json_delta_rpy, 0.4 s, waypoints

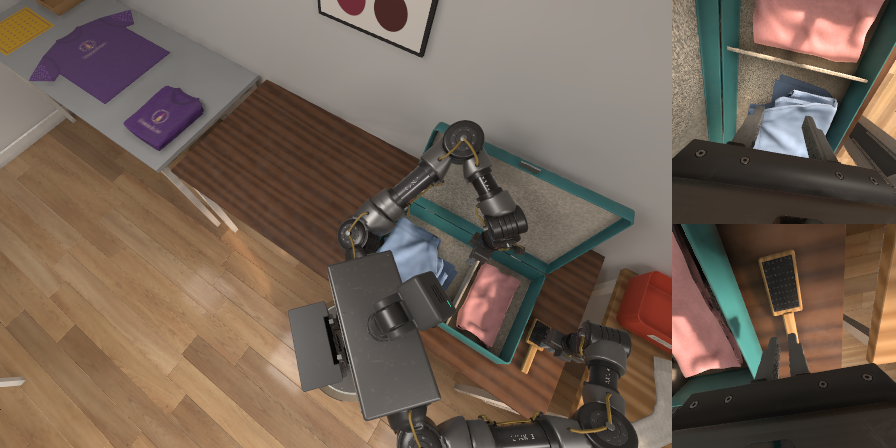R 627 -180 117, 0 0 -100, 68 -74 0, 13. L 455 160 252, 0 0 -100, -75 -66 0, 54. Base. Camera -49 -41 1261, 7 39 -92, 97 -24 -3

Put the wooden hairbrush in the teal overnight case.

{"right": {"position": {"x": 12.2, "y": 3.1, "z": -20.5}, "rotation": {"roll": 0.0, "pitch": 0.1, "yaw": 0.0}, "grip": 0.45}, "left": {"position": {"x": 0.2, "y": -0.2, "z": -0.2}}}
